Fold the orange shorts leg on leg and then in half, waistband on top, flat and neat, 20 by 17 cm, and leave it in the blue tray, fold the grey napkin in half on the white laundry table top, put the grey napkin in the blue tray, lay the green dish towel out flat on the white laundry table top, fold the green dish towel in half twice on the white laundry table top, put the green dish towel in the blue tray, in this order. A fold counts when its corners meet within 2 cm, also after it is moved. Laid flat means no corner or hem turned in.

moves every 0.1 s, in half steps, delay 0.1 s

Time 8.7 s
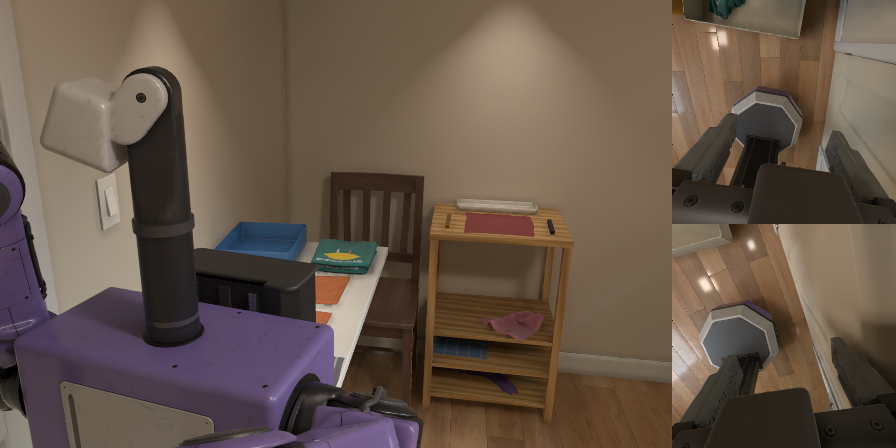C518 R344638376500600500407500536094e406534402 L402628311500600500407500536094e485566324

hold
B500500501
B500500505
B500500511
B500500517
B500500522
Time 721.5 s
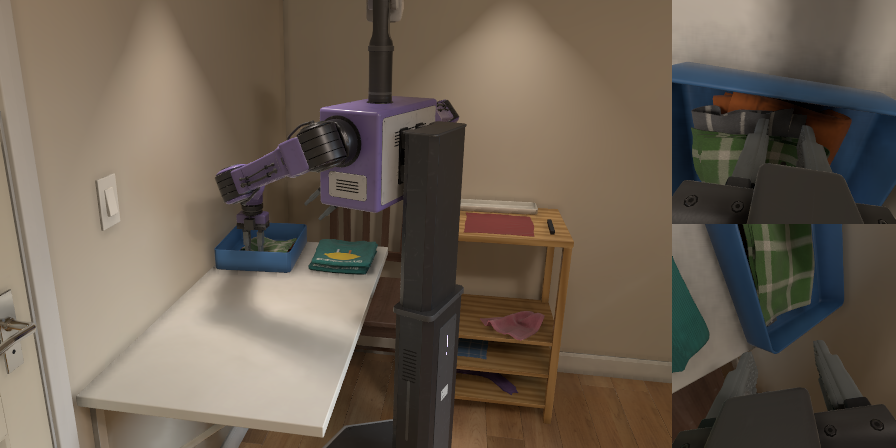C518 R479651764429569512432428511060e589569770 L434672717500600500401500517032e436594636

L500512500
L500512500
L499512498
L500514500
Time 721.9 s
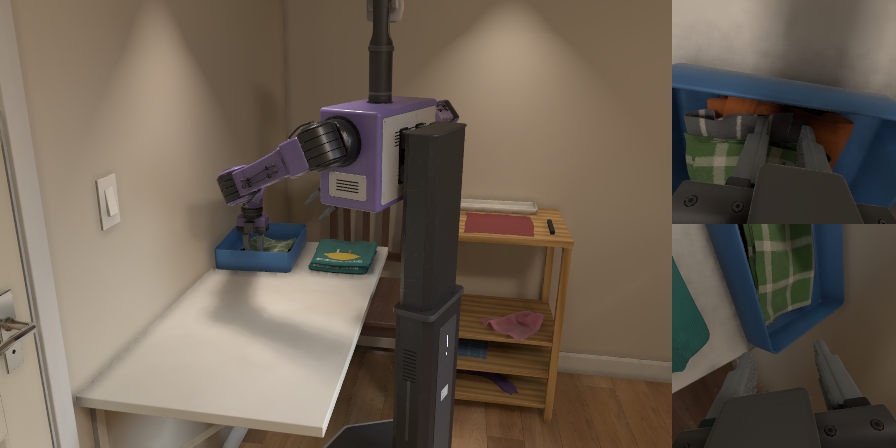C518 R479651764429569512432428511060e589569770 L433674717500600500401500517032e436595637

L500512500
L500508500
hold
hold
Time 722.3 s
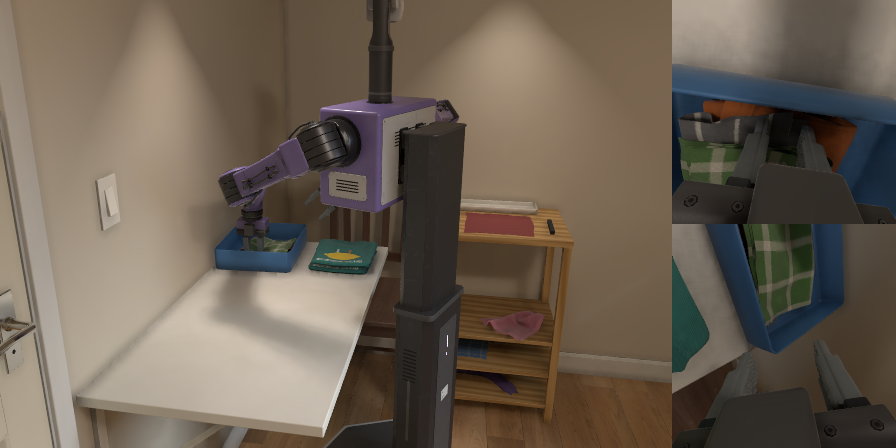C518 R479651764429569512432428511060e589569770 L433676717500600500401500517032e437596637

hold
L502502499
L500502500500500500495
hold
L497500499500500500497
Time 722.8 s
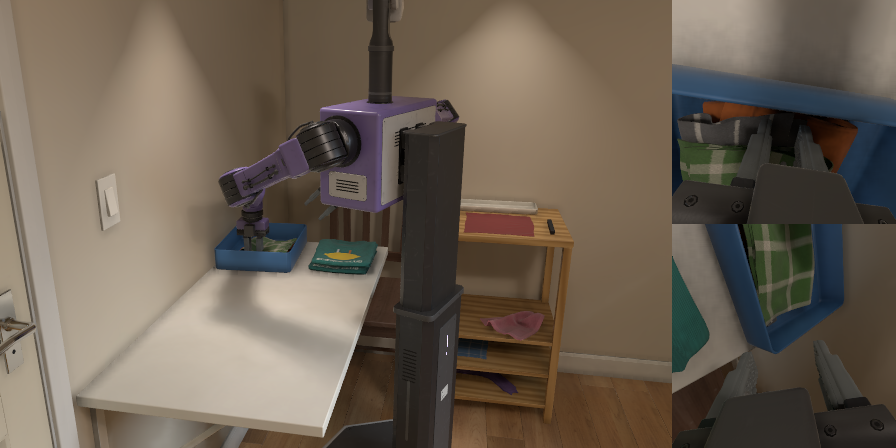C518 R479651764429569512432428511060e589569770 L433677717500600500401500517027e437596637

L496500500
L496500500500500500497
L496500502
L496500502500500500496
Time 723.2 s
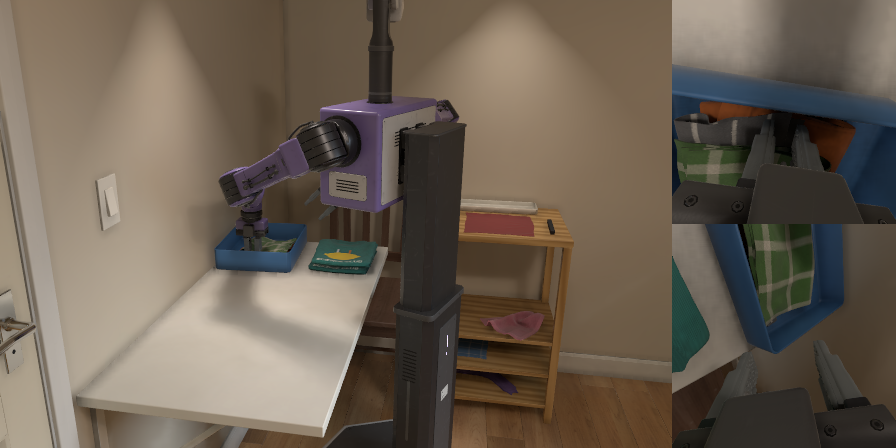C518 R479651764429569512432428511060e589569770 L433677717500600500401500517021e437596637

hold
L496500500
hold
hold
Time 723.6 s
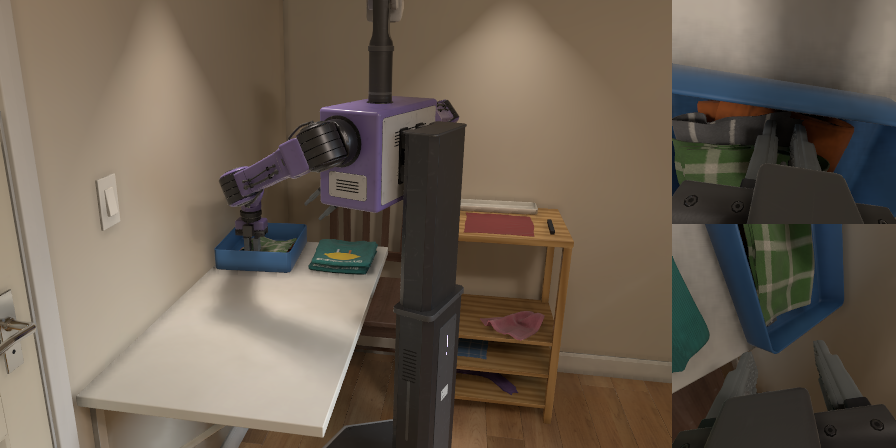C518 R479651764429569512432428511060e589569770 L432677717500600500401500517017e438596638

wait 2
L500494500
L500488500
L500482500
L500482500500500500508
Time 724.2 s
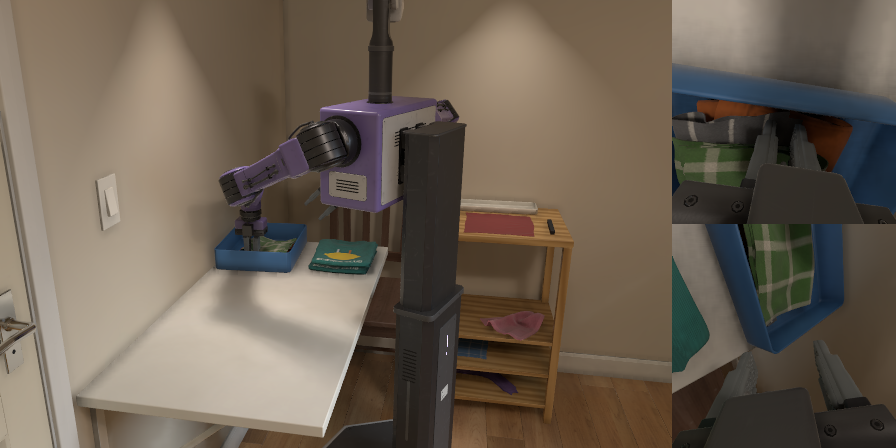C518 R479651764429569512432428511060e589569770 L432676717500600500401500517017e437596637

L502486499
L504492498500500500512
hold
L506500499
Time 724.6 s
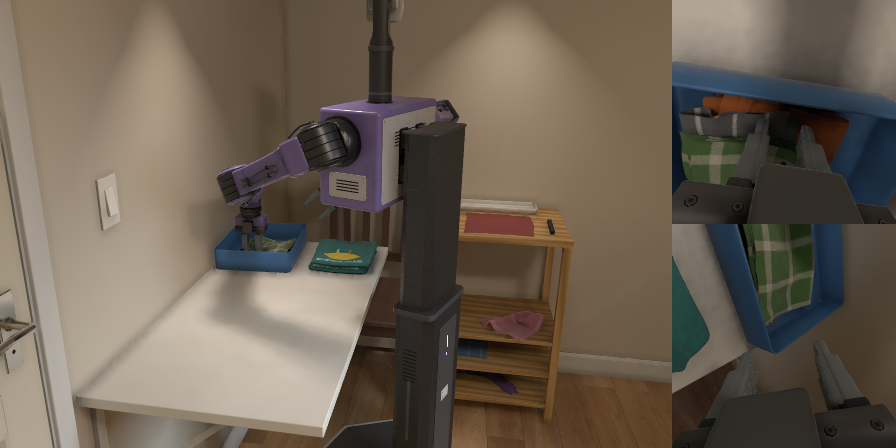C518 R479651764429569512432428511060e589569770 L432674717500600500401500517031e436595637

L504504500
L504510498
L502512499
L500514500
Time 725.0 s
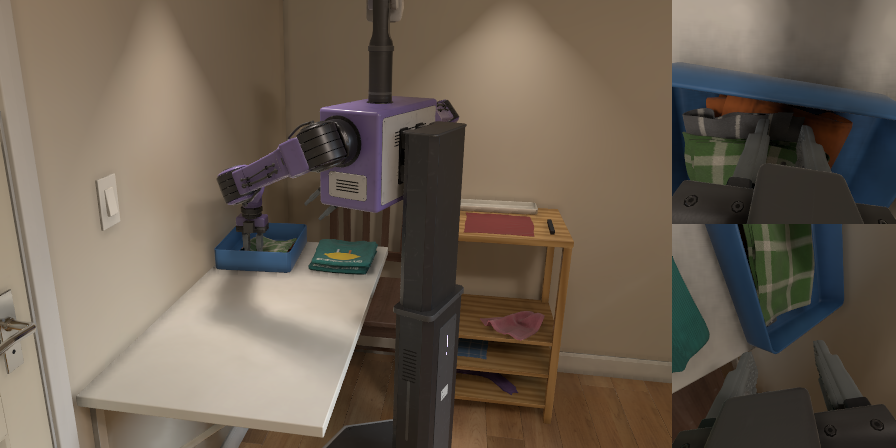C518 R479651764429569512432428511060e589569770 L433674717500600500401500517031e436595637

L500514500
L500514500
L499514498
L500514500
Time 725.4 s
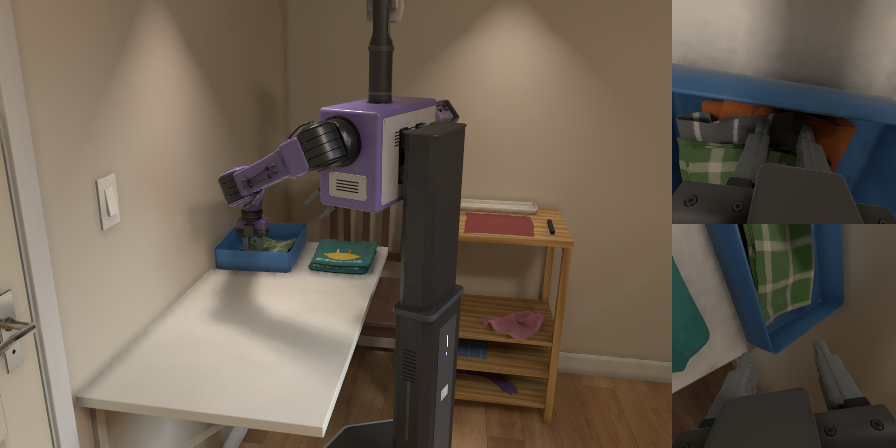C518 R479651764429569512432428511060e589569770 L433677717500600500401500517031e437596637

hold
hold
hold
hold
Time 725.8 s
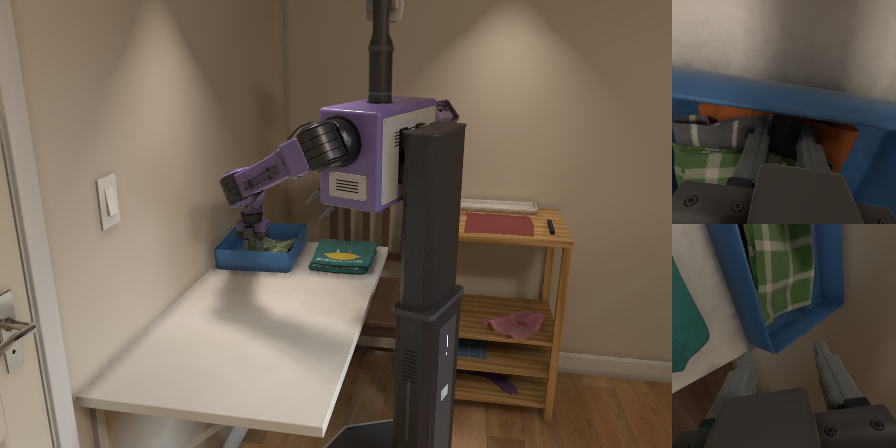C518 R479651764429569512432428511060e589569770 L433678717500600500401500517031e438597638

L500502500
L500504500
L500508500
hold
L500506500
hold
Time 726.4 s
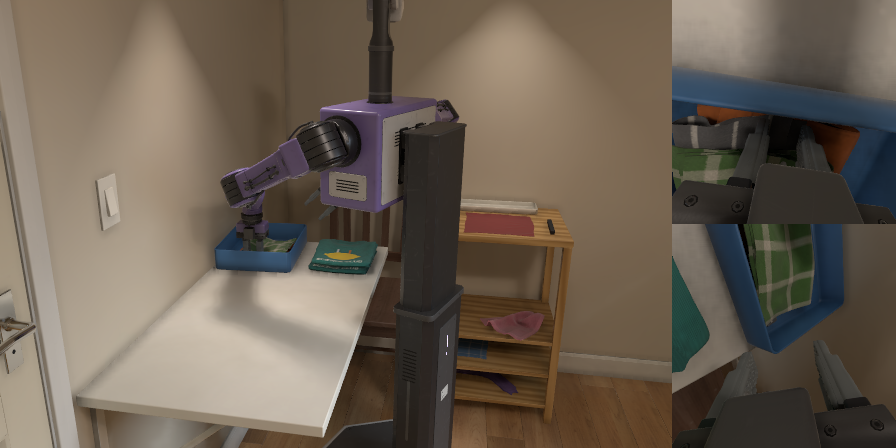C518 R479651764429569512432428511060e589569770 L433679717500600500401500517031e438597638

hold
hold
L499502498
L499504498500500500496
hold
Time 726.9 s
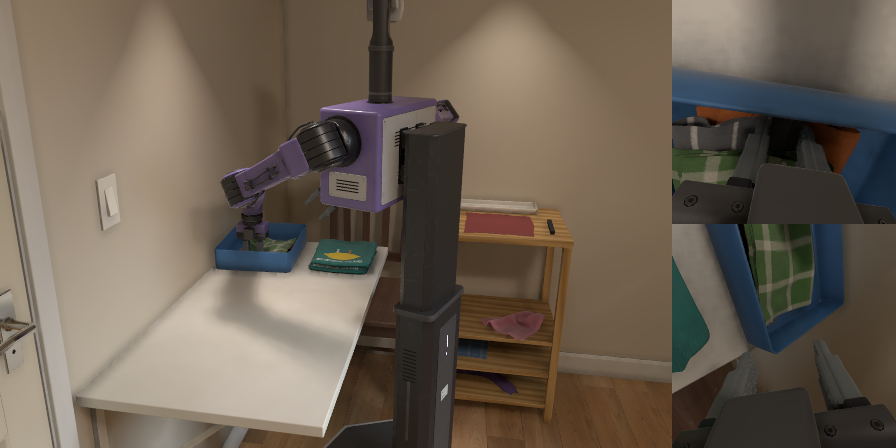C518 R479651764429569512432428511060e589569770 L433680717500600500401500517031e439597638

L498504501500500500494
L496502502
L496502500500500500497
L494502501
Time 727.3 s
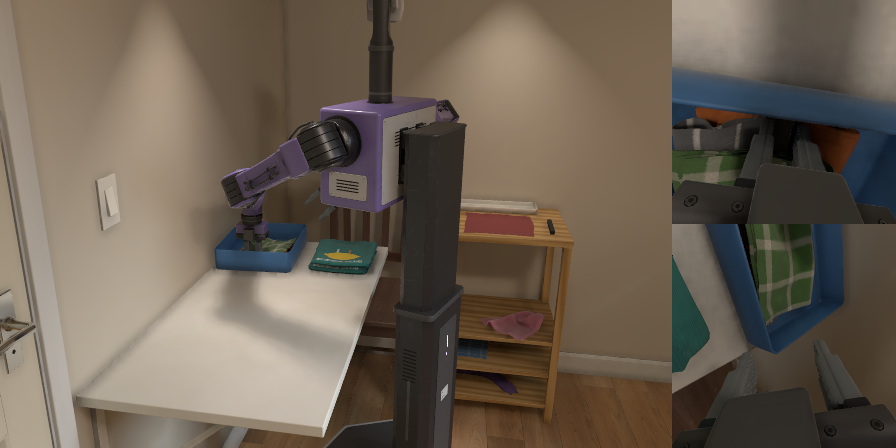C518 R479651764429569512432428511060e589569770 L433680717500600500401500517021e439597638

L494502501500500500497
L494502501
L494502501
hold
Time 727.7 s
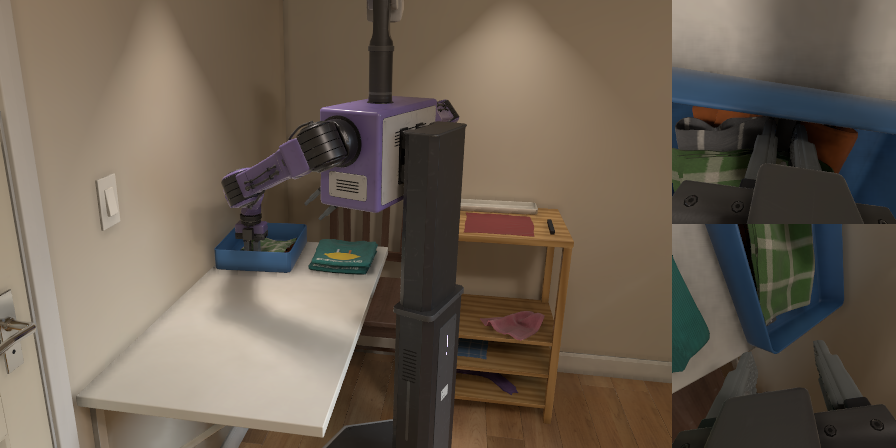C518 R479651764429569512432428511060e589569770 L432680717500600500401500517018e439597638

hold
hold
L497496499
L499488498
L499482498
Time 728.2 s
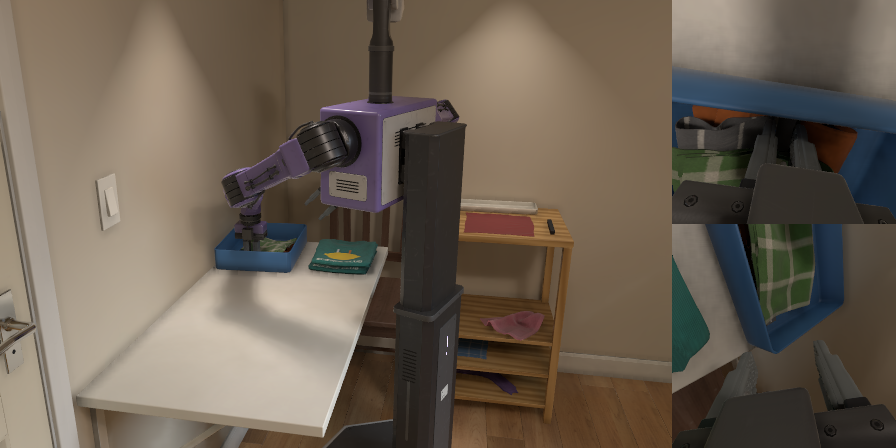C518 R480651764429569512432428511060e589569770 L432679717500600500401500517018e439597638

L500480500
L500476500
L502472499
L500468500
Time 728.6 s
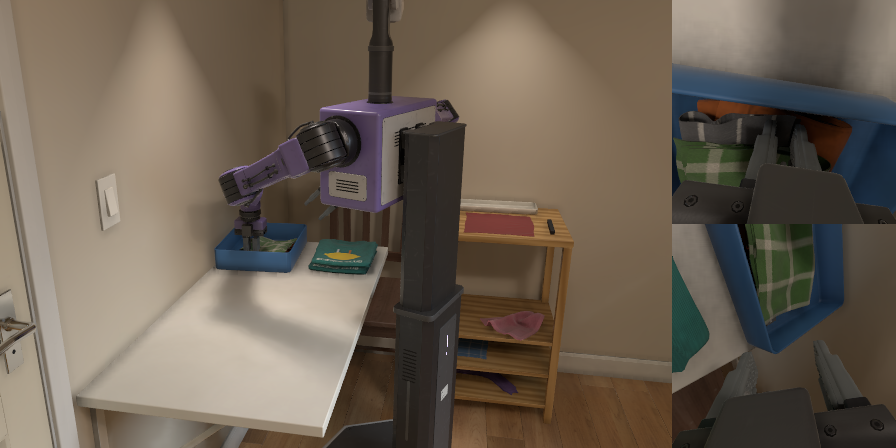C518 R479651764429569512432428511060e589569770 L432676717500600500401500517018e437596638

L500468500500498500508
L505468502
L513470502500500500507
L518470504
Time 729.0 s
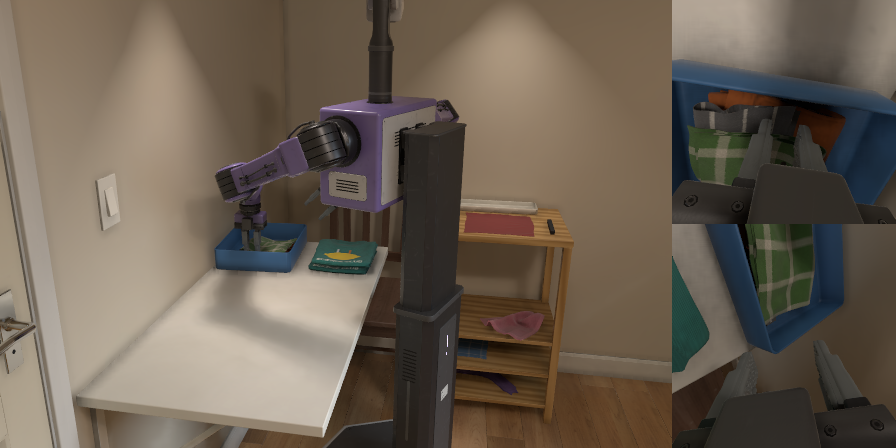C518 R479651764429569512432428511060e589569770 L432671717500600500401500516033e435593637

L520470503500500500507
L520470503
L517472502
L513480502
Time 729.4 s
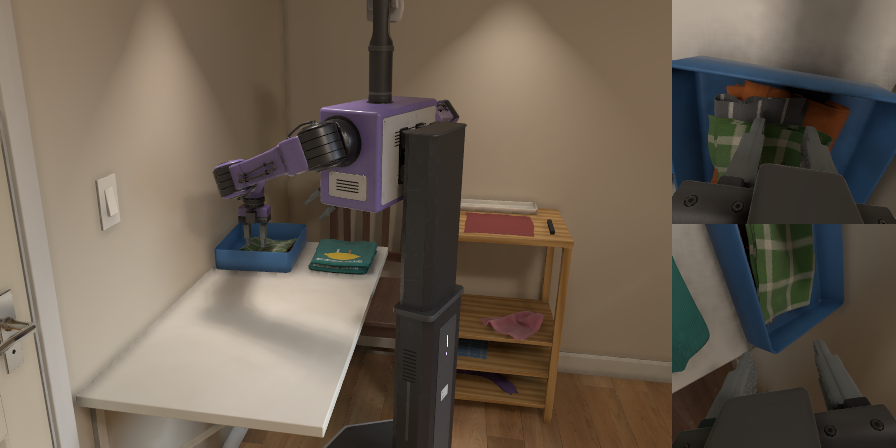C518 R479651764429569512432428511060e589569770 L435665718500600500401500516040e434591636

hold
hold
hold
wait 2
L505492488511504499507e485512463
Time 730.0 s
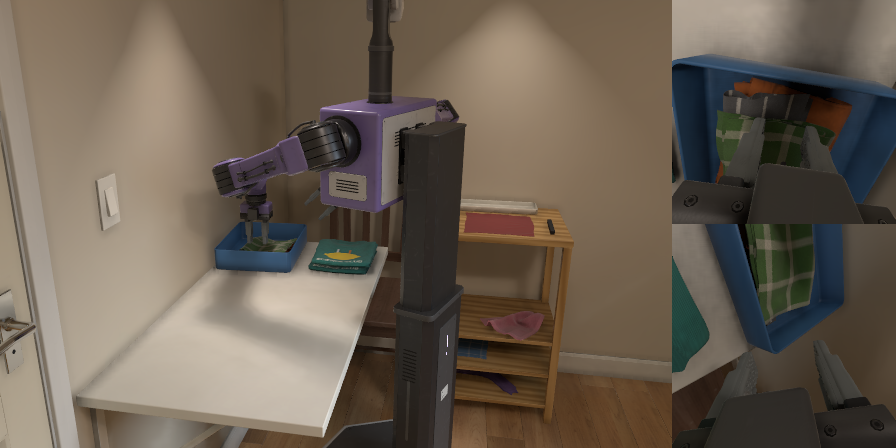C518 R479651764429569512432428511060e589569770 L437664718500600500401500516040e433590636

L510482477522506495514
L511474465533506494500
L512470462535506493506
L514470461535506493500
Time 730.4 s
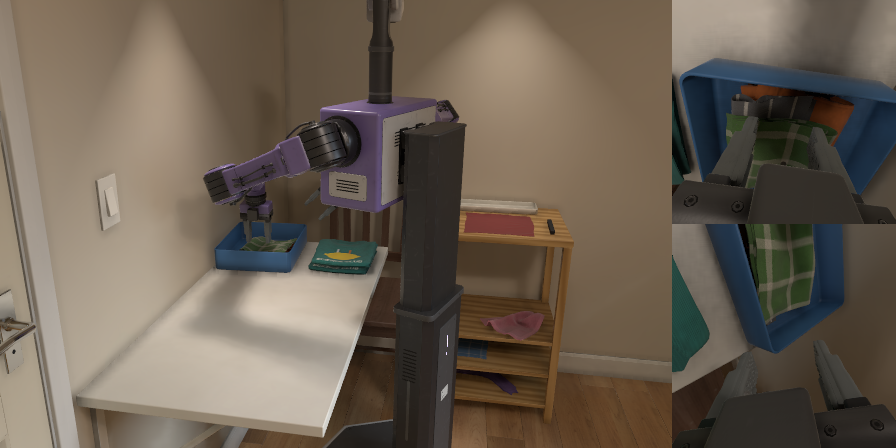C518 R479651764429569512432428511060e589569770 L438661715502599513402500519060e430592627

L514472463535506493500
L513482464535504493500
L510492463534504491504
L506500461534502491500
